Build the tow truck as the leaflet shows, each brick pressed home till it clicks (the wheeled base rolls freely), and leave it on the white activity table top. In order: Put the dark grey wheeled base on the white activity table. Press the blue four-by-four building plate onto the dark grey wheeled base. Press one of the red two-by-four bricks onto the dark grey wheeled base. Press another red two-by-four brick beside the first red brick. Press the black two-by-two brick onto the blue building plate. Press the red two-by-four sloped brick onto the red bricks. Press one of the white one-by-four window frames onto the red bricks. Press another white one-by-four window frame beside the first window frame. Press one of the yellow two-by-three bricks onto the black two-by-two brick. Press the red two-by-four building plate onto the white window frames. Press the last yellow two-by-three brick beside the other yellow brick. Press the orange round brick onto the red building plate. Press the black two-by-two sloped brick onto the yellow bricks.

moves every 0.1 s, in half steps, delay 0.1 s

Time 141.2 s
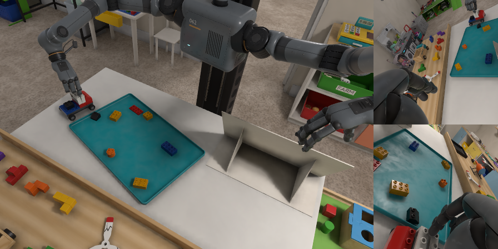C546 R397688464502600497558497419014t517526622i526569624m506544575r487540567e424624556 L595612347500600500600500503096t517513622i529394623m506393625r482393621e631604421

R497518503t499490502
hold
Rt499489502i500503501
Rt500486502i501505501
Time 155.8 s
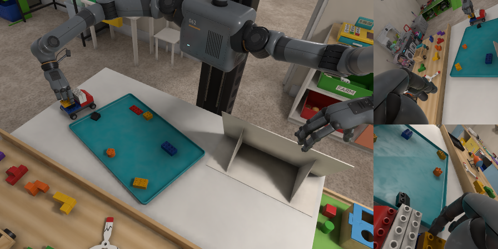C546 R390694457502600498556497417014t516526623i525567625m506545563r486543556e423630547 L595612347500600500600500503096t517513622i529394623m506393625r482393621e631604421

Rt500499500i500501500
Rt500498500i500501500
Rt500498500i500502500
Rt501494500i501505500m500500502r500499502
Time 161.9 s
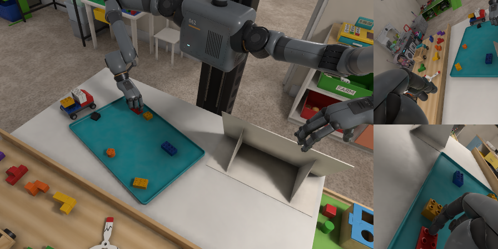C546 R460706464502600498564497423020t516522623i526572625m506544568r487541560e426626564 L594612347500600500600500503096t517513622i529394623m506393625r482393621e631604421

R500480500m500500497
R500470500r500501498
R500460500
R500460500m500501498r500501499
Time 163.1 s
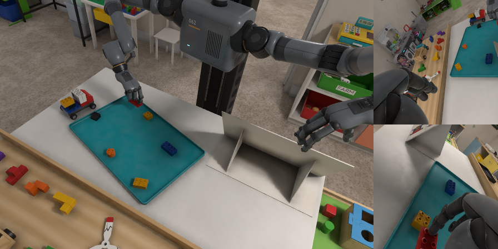C546 R460695464503600498565497424020t516522623i526572625m506545563r487542557e427620565 L594612347500600500600500503096t517513622i529394623m506393625r482393621e631604421

R473486500
R449474501502502501500
R426460502
R411454504502502501500
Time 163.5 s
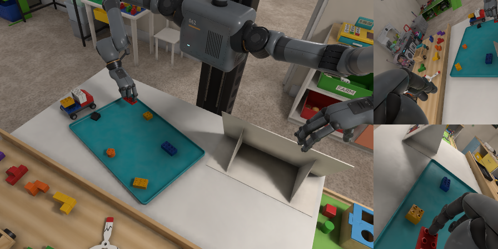C546 R452691465502600499564498423020t516522623i526572625m506545563r487542557e427617566 L594612347500600500600500503096t517513622i529394623m506393625r482393621e631604421

R405452504503502499500t501507499i499493498r500501499
R399456500t501506499
R397464502503502499500t501508499i499492498
R394478503t502511498i499490498
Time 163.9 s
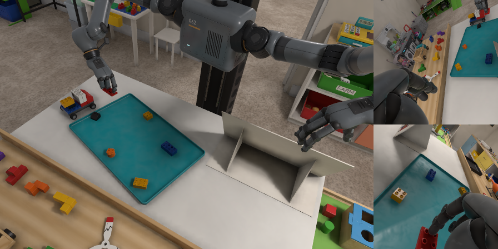C546 R430681465503600500563498423020t516521623i526572624m506545563r486543556e428613567 L594612347500600500600500503096t517513622i529394623m506393625r482393621e631604421

R393490502502502501500t502509499i500492499e489512474
R394498503502504501500t502507499i500493499
R399504502t502509498i499491498
R420512502502502501500t502511498i499489497
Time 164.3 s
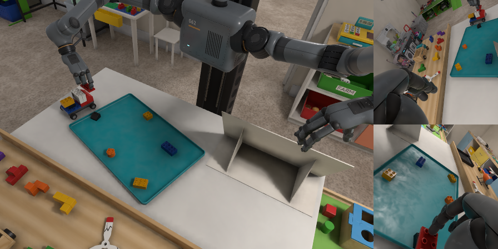C546 R407679466504600501562498421020t516522623i526572625m506545563r486543556e426616562 L594612347500600500600500503096t517513622i529394623m506393625r482393621e631605421

R451522502t502513497i499487496
R479522500t502515497i499485496
Rt502509498i499491498
Rt502506499i499494499
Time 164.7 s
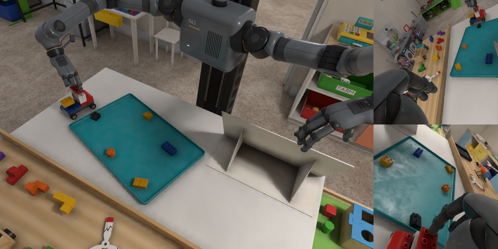C546 R398683466504600502561499421020t515522623i526572625m506545563r486543556e424621556 L594612347500600500600500503096t517513622i529394623m506393625r482393621e631605421

hold
R499500502
R500504500500502500500
R501508498503504499500
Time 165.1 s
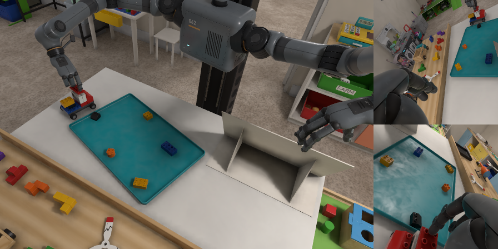C546 R398683466503600502561499421020t516522623i526572625m506545563r486543556e424621557 L594612347500600500600500503096t517513622i529394623m506393625r482393621e631605421

R503510497503504499500
hold
R500504500
R500504500
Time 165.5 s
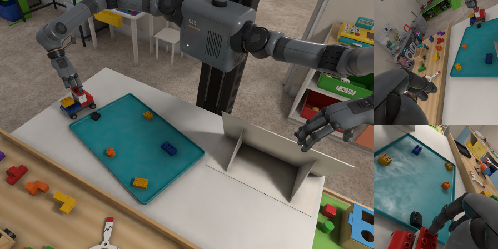C546 R398684465504600503559500420020t516522623i526572625m506545563r486543556e424622556 L594612347500600500600500503096t517513622i529394623m506393625r482393621e631605421

R500504500
R497504501
hold
hold
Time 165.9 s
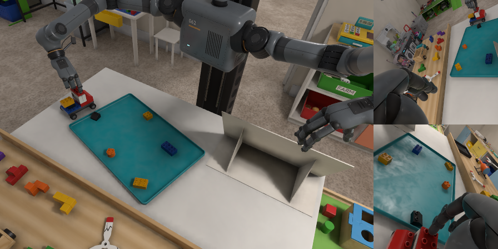C546 R398685466504600503559500420020t516522623i526572625m506545563r486543556e424622556 L594612347500600500600500503096t517513622i529394623m506393625r482393621e631605421

R499504502t502508498i499492498
Rt502510498i499490498
R500506500t502512498i499488497
Rt503514497i499486496
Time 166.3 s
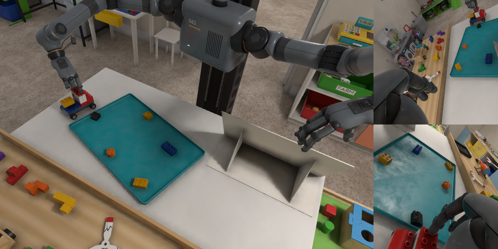C546 R398685466504600503559500420020t515522623i526572625m506545563r486543556e424622556 L595612347500600500600500503096t517513622i529394623m506393625r482393621e631605421

Rt503516497i499484496
Rt503518496
hold
hold
R499510502
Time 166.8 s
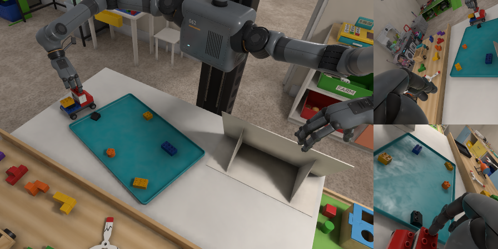C546 R398685466504600503559500419020t515522623i526571625m506545563r486543556e424622556 L595612347500600500600500503096t517513622i529394623m506393625r482393621e631605421

R499514502
R500518500
R500522500
R499526502
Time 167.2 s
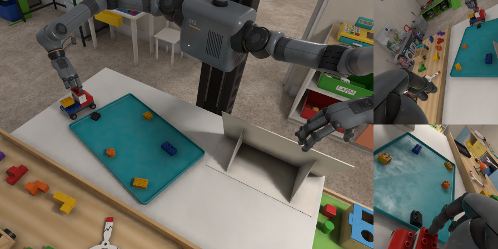C546 R398685466503600502559500419020t515522623i526571625m506545563r486543556e424623556 L595612347500600500600500503096t517513622i529394623m506393625r482393621e631604421

R499530502
R499534502504500501500
R499534502505500504500
R501532503509498505500
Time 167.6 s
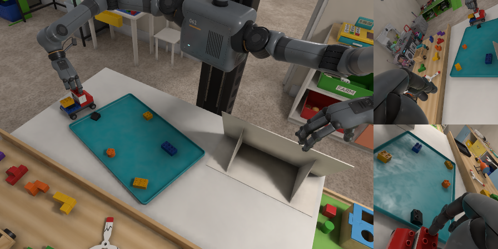C546 R398686465502600502559501419020t515522623i526571625m506545563r486543556e424623556 L595612347500600500600500503096t517513622i529394623m506393625r482393621e631604421

R501532503511498505500
R497532503504500501500
R496532507496500492500
R495532509493498489500
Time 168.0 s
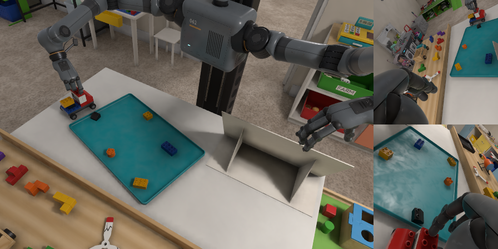C546 R398686465500600505559504419021t514520623i526569624m506545563r486543556e424623555 L595612347500600500600500503096t517513622i529394623m506393625r482393621e631604421

R496532505493498489500
R499532502498498493500
R502532501504498499500
hold
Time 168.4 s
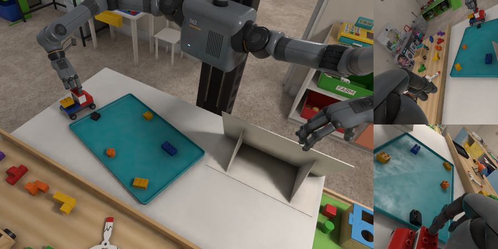C546 R397686466504600501559498419020t515522623i526572625m506545563r486543556e424624556 L595612348500600500600500503096t517513622i529394623m506393625r482393621e631605421

hold
hold
hold
R499524502
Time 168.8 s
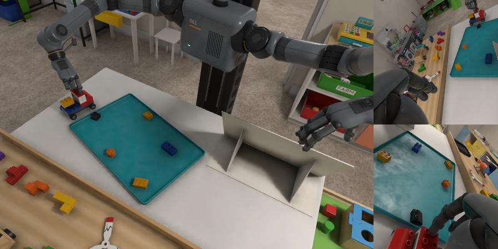C546 R398686465503600502559500419020t515522623i526571625m506545563r486543556e424624556 L595612347500600500600500503096t517513622i529394623m506393625r482393621e631605421

R499516502
R500508500
R500502500t504517497
R500500500t503510498i499490497m500500503r500499502
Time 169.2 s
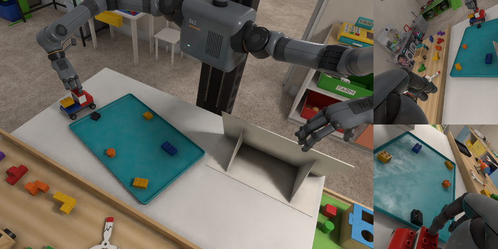C546 R398686465504600503559500419020t515522623i526571625m506545563r486543556e424623556 L595612347500600500600500503096t517513622i529394623m506393625r482393621e631605421

R500500500500500500500t502498501i500502500m500498507r500499505
Rt502489500i501510500m500500508r500497508
Rt502487500i501511500m500500506r500499506
Rt502486500i501512500m500500506r500499505
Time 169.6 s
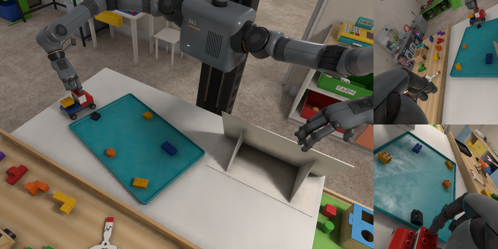C546 R398686465504600503559500419021t516521623i526574625m506543569r487542561e424623556 L595612347500600500600500503096t517513622i529394623m506393625r482393621e631605421

Rt500493500i500504500r500500503
Rt500499500m500500503
Ri500498500
Rt500502500
hold
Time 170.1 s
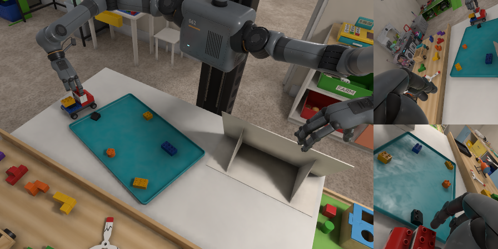C546 R398686465504600503559500419038t517509623i527583625m506544575r487541566e424623556 L594612347500600500600500503096t517513622i529394623m506393625r482393621e631605421

hold
R503484499
R506468494500502500500t500502500i500497500
R523466472500508500500t500507500i500495500e499484497
R543474448498514499500t500509500e499488491
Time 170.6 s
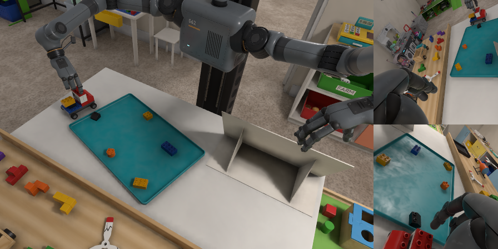C546 R398683465504600503558500419036t517510623i527582625m506544575r487541566e424622556 L594612347500600500600500503096t517513622i529394623m506393625r482393621e631605421

R557484432498520499500t500504500i500495500e496494486
R563494423500524500500t500502500i500495500
R567500420497524501500t500502500
R567504420497524501500t499500500i500499500
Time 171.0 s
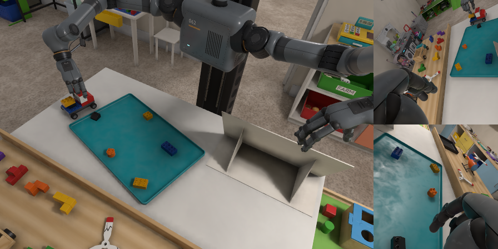C546 R409679451504600502546500411026t517517623i526575625m506544575r487541566e423621553 L594612347500600500600500503096t517513622i529394623m506393625r482393621e631604421

R567510420497524501500t500507499i499493499m500500498r500500499
R565514419497524501500t500499500i500500501m500500499r500500501
R565518419498524499500t501507499i500493499m500500499r500500499e498520445
R567520420498524499500t500499501i500503501m500500501r500500501e500518437
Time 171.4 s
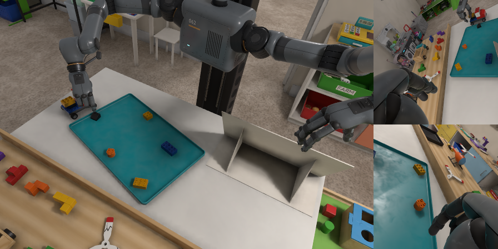C546 R424681433504600501529500404020t517520623i526570624m506544574r487541566e422624544 L594612347500600500600500503096t517513622i529394623m506393625r482393621e631604421

R567518420497524501500i500502500
R566518422497524501500
R565518419497524501500
R565518419497524501500
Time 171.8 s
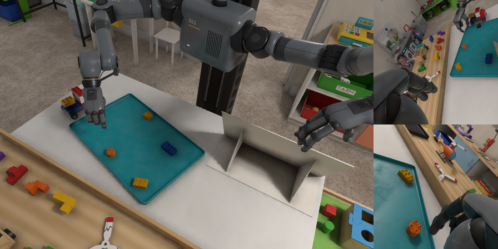C546 R438685415504600499512499401022t517520624i526573625m506544575r487541567e423630529 L594612347500600500600500503096t517513622i529394623m506393625r482393621e631604421

R564520421499526502500
R564520421499526504500
R565520419499524504500
R565520419497524501500
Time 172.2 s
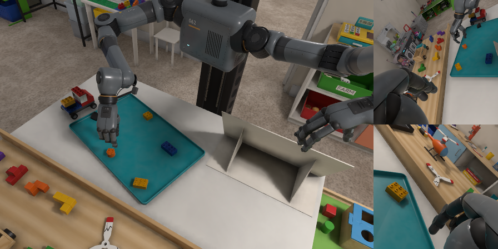C546 R452688398502600498493499400023t517519624i526573625m506544575r487541567e429637511 L594612347500600500600500503096t517513622i529394623m506393625r482393621e631604421

R564520421497524501500e560514414
R563520423499524502500
R560518427499524502500
R554518433499522502500
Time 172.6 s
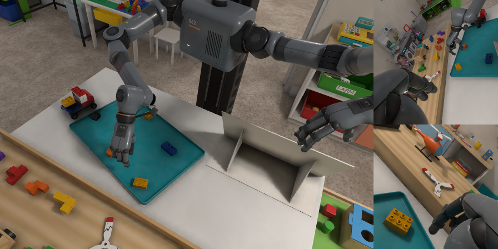C546 R467692380501600498475498403023t517519624i526573625m506544575r487541567e443641492 L594612347500600500600500503096t517513622i529394623m506393625r482393621e631604421

R541512450499516502500
R526508468499510502500
R511504485
hold
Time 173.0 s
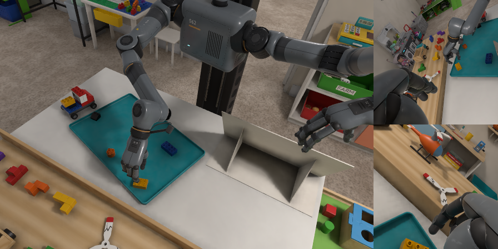C546 R476695368500600498464498407023t517519624i526573625m506544575r487541567e457642480 L595612347500600500600500503096t517513622i529394623m506393625r482393621e631604421

hold
hold
R504520499
R509538499500496500500
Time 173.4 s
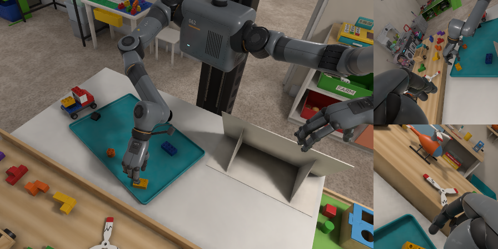C546 R477695368500600497463497407023t517519624i526573625m506544575r487541567e458642479 L594612347500600500600500503096t517513622i529394623m506393625r482393621e631604421

R508544500
R504542501
R502534501
R500522500
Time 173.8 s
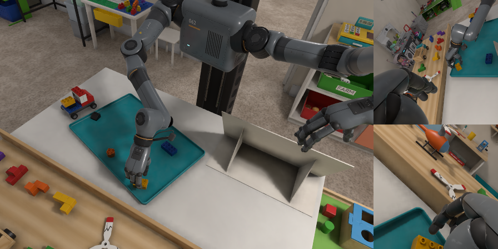C546 R478704368500600497465497406023t517519624i526573625m506544575r487541567e461646479 L594612347500600500600500503096t517513622i529394623m506393625r482393621e631604421

R500510500
hold
R500500500
Rt500504500i500497500
Rt500506500i500495500
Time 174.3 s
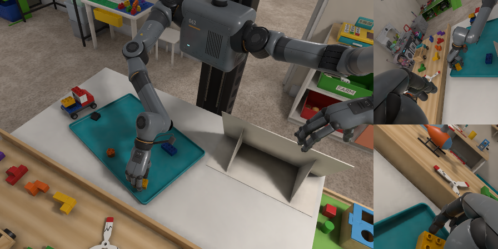C546 R478707368500600497465497406023t517519624i526573625m506544575r487541567e462647479 L594612347500600500600500503096t517513622i529394623m506393625r482393621e631604421

Rt500506500
Rt500505500i500495500
Rt500504499i499495499
Rt501514496i499486496m500500498r500500498
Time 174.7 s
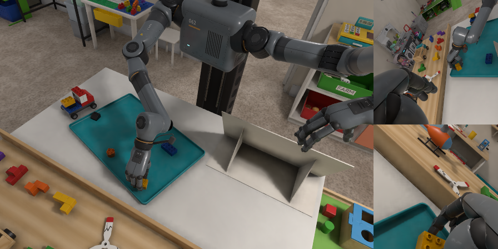C546 R478707368500600497465497406016t517524624i526569625m506544575r487541567e462647479 L594612347500600500600500503096t517513622i529394623m506393625r482393621e631604421

Rt502524492i498477491m500500497r500500497
Rt503527491i498474490
Rt505526491i498474490m500500497r500500497
Rm500500497r500500497
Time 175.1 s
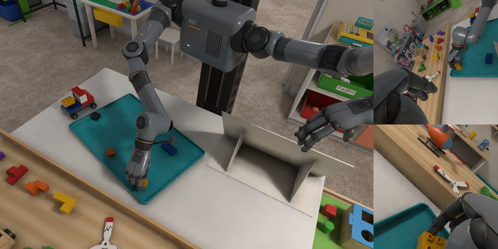C546 R478707368500600497465497406012t514527623i525567625m506544572r487541564e462647479 L594612347500600500600500503096t517513622i529394623m506393625r482393621e631604421

R499498502m500500497
R500490500i498474490m500500497r500500497
R500480500
R500462500t508525492m500500497r500500497e485478500
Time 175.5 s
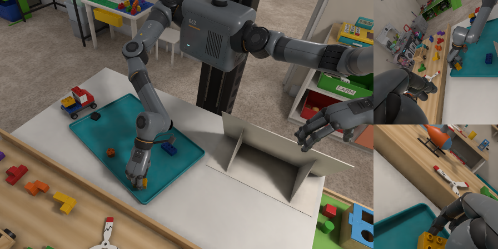C546 R478706368500600497465497406012t514527623i525567625m506544569r487541561e462647479 L594612347500600500600500503096t517513622i529394623m506393625r482393621e631604421

R499450502
R499452502500498500500m500500497r500501498
R500462500
R500480500
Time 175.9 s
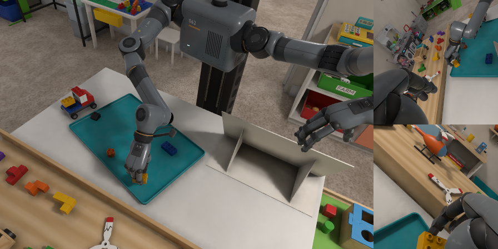C546 R478697368500600497466497406012t515527623i525567625m506544566r487541558e458642479 L594612347500600500600500503096t517513622i529394623m506393625r482393621e631604421

Rt506525492i498475491m500501498r500501499
hold
hold
R486496512500496500500t506524493
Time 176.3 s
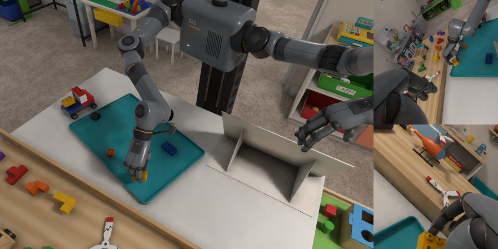C546 R478694368500600497466497406013t515527623i525567625m506545563r486542557e458641479 L594612347500600500600500503096t517513622i529394623m506393625r482393621e631604421

R470490529500492500500t506523493i498476491
R450486547500488500500i498477491
R437484560500482500500t506523493i498478492e424492562
R429482568500478500500t506522493e423488573
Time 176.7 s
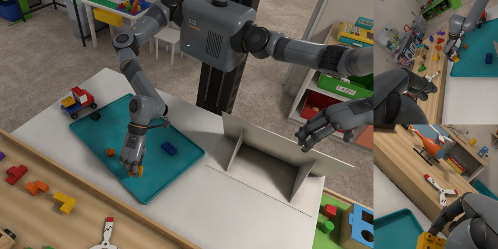C546 R472693373500600497471497404013t516526623i525567625m506545563r486543557e450642485 L595612347500600500600500503096t517513622i529394623m506393625r482393621e631604421

R426482571500478500500e430486579
R426480571501478498500e437482581
R426480571501478498500t506524492i498477491e444474579
R426480571500478500500
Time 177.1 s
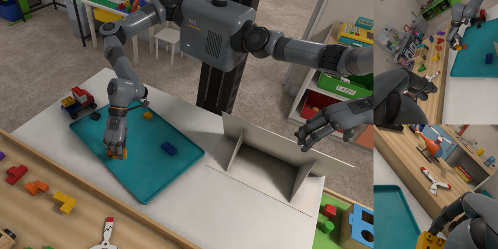C546 R456689389500600496487496401013t516526623i525567625m506545563r486543557e434639502 L594612347500600500600500503096t517513622i529394623m506393625r482393621e631604421

R424480571500478500500
R425482573503478499500
R426480571503478499500t505525492i498476491
R424480571500478500500
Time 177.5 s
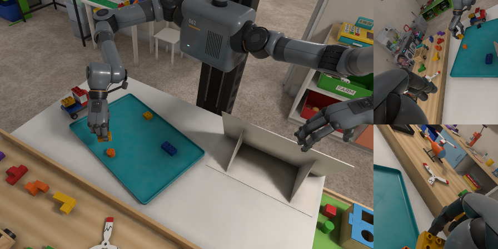C546 R440685405501600497504497400013t517526623i525567625m506545563r486543557e425633520 L594612347500600500600500503096t517513622i529394623m506393625r482393621e631605421

R424480571500478500500
R426480571500478500500
R426480571503478499500
R423482573503478499500e497476543
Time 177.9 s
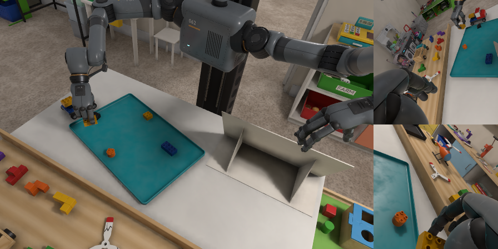C546 R424681420501600496520496402013t517526623i525567625m506545563r486543557e422627534 L594612347500600500600500503096t517513622i529394623m506393625r482393621e631605421

R423486573500478500500
R423490573500478500500
R423496573501478498500
R424498571501478498500
